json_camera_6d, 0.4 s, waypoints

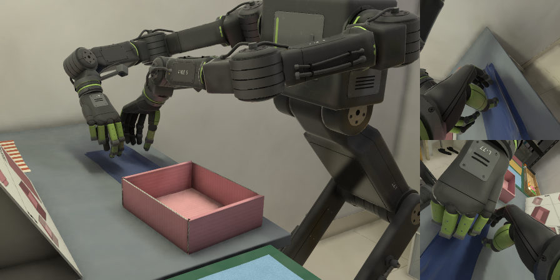R -241 21 1167, 3 94 33, 57 25 -78, 36, tips 14 22 124, 23 72 126, 6 73 125, -10 40 66, -22 39 59. L -173 6 1216, -15 96 22, 57 27 -78, 36, tips 15 -22 124, 21 -72 125, 4 -73 126, -12 -73 122, -28 -75 109. Base. Camera 438, 3 -95 -31
{"right": {"position": [-0.241, 0.021, 1.167], "rotation": [0.823, -0.207, 0.529, 0.568, 0.255, -0.783], "gripper": 0.036, "thumb": [0.014, 0.022, 0.124], "index": [0.023, 0.072, 0.126], "middle": [0.006, 0.073, 0.125], "ring": [-0.010, 0.040, 0.066], "little": [-0.022, 0.039, 0.059]}, "left": {"position": [-0.173, 0.006, 1.216], "rotation": [0.808, -0.006, 0.590, 0.569, 0.269, -0.777], "gripper": 0.036, "thumb": [0.015, -0.022, 0.124], "index": [0.021, -0.072, 0.125], "middle": [0.004, -0.073, 0.126], "ring": [-0.012, -0.073, 0.122], "little": [-0.028, -0.075, 0.109]}, "base": [0.000, 0.000, 0.000]}

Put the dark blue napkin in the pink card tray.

{"right": {"position": [-0.241, 0.055, 1.180], "rotation": [0.824, -0.194, 0.533, 0.567, 0.255, -0.783], "gripper": 0.036, "thumb": [0.015, 0.022, 0.125], "index": [0.023, 0.073, 0.126], "middle": [0.006, 0.073, 0.126], "ring": [-0.010, 0.040, 0.065], "little": [-0.021, 0.039, 0.060]}, "left": {"position": [-0.180, 0.040, 1.226], "rotation": [0.809, -0.019, 0.587, 0.570, 0.270, -0.776], "gripper": 0.036, "thumb": [0.015, -0.021, 0.124], "index": [0.021, -0.072, 0.125], "middle": [0.004, -0.073, 0.126], "ring": [-0.012, -0.073, 0.122], "little": [-0.028, -0.075, 0.109]}, "base": [0.000, 0.000, 0.000]}
